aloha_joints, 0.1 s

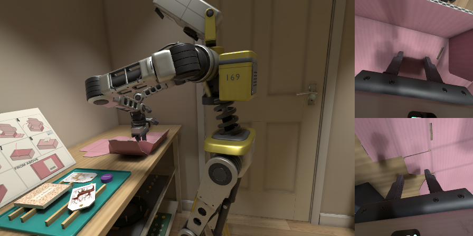R joints 86 13 -116 50 107 -60 17, 586 -113 852, 8 9 -99, -30 95 7, 50. L joints 77 23 -107 95 75 -70 94, 399 62 815, -1 0 -100, -30 95 0, 50. Torso joints 445. Base. Camera -210 703 1141, 50 -84 -20, -86 -50 -6
[1.336, 0.396, -1.862, 1.658, 1.317, -1.218, 1.640, 0.46, 1.495, 0.221, -2.029, 0.872, 1.872, -1.049, 0.291, 0.45, 0.445, 0.000, 0.000, 0.000]

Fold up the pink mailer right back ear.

[1.322, 0.397, -1.854, 1.571, 1.334, -1.198, 1.553, 0.45, 1.485, 0.207, -2.025, 0.843, 1.867, -1.042, 0.281, 0.45, 0.444, 0.000, 0.000, 0.000]
